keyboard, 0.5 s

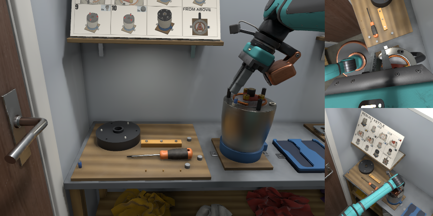R 206 206 616, -42 91 3, 7 0 100, 16. Base. Camera 451, 1 41 91, 100 -3 0

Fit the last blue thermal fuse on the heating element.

> a96 f34 s15 e1 z8
